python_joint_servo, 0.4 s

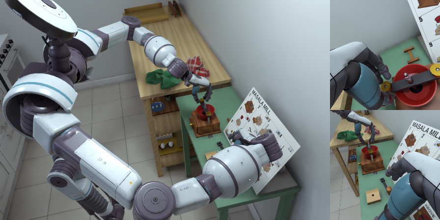R joints 79 37 -74 76 120 -74 -31, 676 -87 191, -54 19 -82, 34 94 0, 119, tips 21 -14 152, 30 130 154, 6 130 154. L joints 75 69 -83 125 33 -76 89, 590 331 151, 0 0 -100, -91 -40 0, 28, tips 22 -34 153, 34 -83 155, 9 -82 155. Torso joints 542. Base. Camera 516 -918 1111, -8 77 -63, 99 2 -11
right.servo_j([1.375, 0.653, -1.284, 1.318, 2.087, -1.289, -0.544])
right.gripper.move(0.119)
right.move_thumb(0.021, -0.014, 0.152)
right.move_index(0.030, 0.130, 0.154)
right.move_middle(0.006, 0.130, 0.154)
left.servo_j([1.311, 1.206, -1.455, 2.173, 0.574, -1.326, 1.549])
left.gripper.move(0.028)
left.move_thumb(0.022, -0.034, 0.153)
left.move_index(0.034, -0.083, 0.155)
left.move_middle(0.009, -0.082, 0.155)
torso.move(0.542)
base.move(0.000, 0.000, 0.000)

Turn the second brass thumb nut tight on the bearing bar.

right.servo_j([1.375, 0.654, -1.284, 1.319, 2.086, -1.289, -0.544])
right.move_middle(0.006, 0.130, 0.155)
left.servo_j([1.312, 1.207, -1.456, 2.176, 0.573, -1.327, 1.547])
left.gripper.move(0.017)
left.move_thumb(0.021, -0.041, 0.153)
left.move_index(0.034, -0.076, 0.155)
left.move_middle(0.009, -0.075, 0.155)
